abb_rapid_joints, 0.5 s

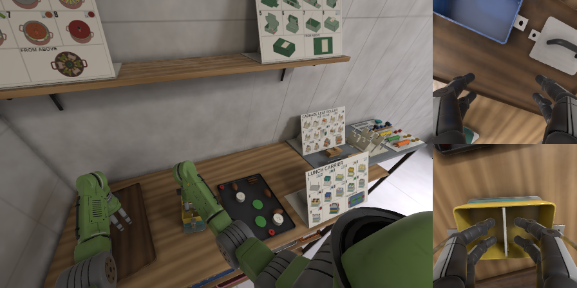R joints -18 15 29 59 133 129 -19, 552 -47 941, 1 -1 -100, -99 16 -1, 32, tips 18 -24 147, 18 24 147, -18 24 147, -18 -24 147. L joints 10 18 37 44 138 123 -21, 594 284 951, 0 0 -100, 86 52 0, 105, tips 18 61 147, 18 -60 147, -18 -61 147, -18 61 147. Torso joints 833. Base. Camera 115 -26 1689, 72 -25 -65, -32 -95 0
T_ROB_R: MoveAbsJ [-18.1,14.8,29.4,58.8,132.8,128.8,-19.0], vmax, fine, tool0;
T_ROB_R: g_MoveTo 31.7;
T_ROB_R: Set_thumb [18.5,-24.1,146.9];
T_ROB_R: Set_index [18.4,23.7,146.7];
T_ROB_R: Set_middle [-18.4,23.8,146.8];
T_ROB_R: Set_ring [-18.4,-23.7,146.8];
T_ROB_L: MoveAbsJ [9.5,17.9,37.4,43.7,137.7,122.5,-20.8], vmax, fine, tool0;
T_ROB_L: g_MoveTo 105.0;
T_ROB_L: Set_thumb [18.4,60.8,146.7];
T_ROB_L: Set_index [18.4,-60.2,147.2];
T_ROB_L: Set_middle [-18.4,-60.9,146.6];
T_ROB_L: Set_ring [-18.4,60.7,146.5];
Set_torso [832.6];
Set_base [0.0,0.0,0.0];

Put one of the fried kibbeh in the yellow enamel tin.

T_ROB_R: MoveAbsJ [-16.1,13.4,36.6,59.0,125.5,139.5,-23.2], vmax, fine, tool0;
T_ROB_R: g_MoveTo 32.5;
T_ROB_R: Set_thumb [18.5,-24.2,146.9];
T_ROB_R: Set_index [18.4,24.5,146.6];
T_ROB_R: Set_middle [-18.4,24.2,146.9];
T_ROB_R: Set_ring [-18.4,-24.0,146.9];
T_ROB_L: MoveAbsJ [9.5,18.0,37.3,43.6,137.7,122.5,-20.7], vmax, fine, tool0;
T_ROB_L: g_MoveTo 105.3;
T_ROB_L: Set_thumb [18.4,60.9,146.7];
T_ROB_L: Set_index [18.4,-59.9,147.1];
T_ROB_L: Set_middle [-18.4,-60.2,146.2];
T_ROB_L: Set_ring [-18.4,61.1,146.5];
Set_base [0.0,0.1,0.0];
